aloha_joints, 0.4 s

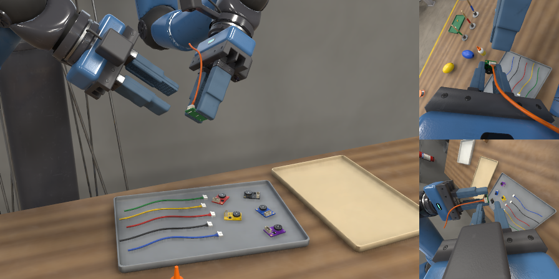R joints -4 4 117 41 -87 2, 517 -40 246, 38 69 -62, 35 -73 -59, 24. L joints -8 9 106 39 -87 93, 542 10 220, 30 -68 -67, -89 5 -45, 21. Torso joints 801. Base. Camera 1019 -391 455, -69 60 -41, 66 75 1
[-0.135, 0.165, 1.859, 0.686, -1.510, 1.614, 0.22, -0.065, 0.066, 2.036, 0.723, -1.521, 0.043, 0.25, 0.801, 0.000, 0.000, 0.000]

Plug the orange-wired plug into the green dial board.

[-0.071, 0.282, 1.646, 0.520, -1.533, 1.633, 0.00, -0.108, 0.014, 2.108, 0.386, -1.528, 0.040, 0.52, 0.801, 0.000, 0.000, 0.000]
